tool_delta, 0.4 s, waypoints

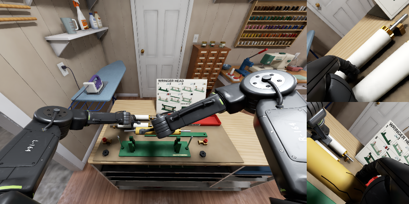R 22 473 317, 0 100 0, 1 0 100, 33, tips 13 16 104, 20 61 105, 5 61 105, -9 35 47, -18 35 43. L -148 622 475, 0 100 0, -1 0 -100, 74, tips 12 5 105, 20 -83 106, 5 -82 106, -9 -35 52, -19 -34 48. Base. Camera 670, 0 65 76, 100 0 0

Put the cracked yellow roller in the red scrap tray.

R412564491500500500485t502524494i499488497m500489496r500500500l500500500 L502454443500500500502t500500500i500500500m500498500r500500503l500500502 B500500500
